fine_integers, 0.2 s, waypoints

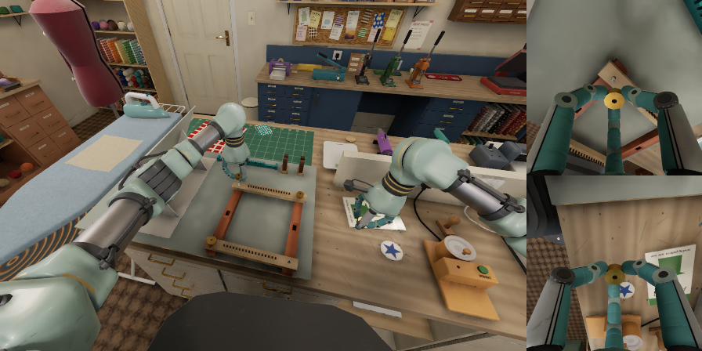R 456 -232 1046, 0 14 -99, 77 -63 -9, 23, tips 0 -19 146, 17 10 146, -17 10 147. L 637 161 1006, 0 0 -100, 92 -39 0, 23, tips 0 19 146, 16 -10 146, -17 -10 145. Base. Head 7 44. Camera 109 8 1541, 71 8 -70, 11 -99 0
45562,-23194,104558,-27221,-12918,-950,2304,0,-1862,14599,1703,1017,14598,-1743,1002,14671,63651,16096,100603,-26158,-17387,16,2265,0,1899,14629,1639,-951,14643,-1718,-1031,14540,0,0,0,1140,7753

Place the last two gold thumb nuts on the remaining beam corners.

43645,-17084,103915,-26633,-14231,-660,834,0,-1092,14252,572,415,14044,-563,483,14170,64061,16719,99056,-24897,-19181,-101,766,0,1038,14250,580,-358,14134,-799,-422,14116,-4,-3,-5,1139,7753
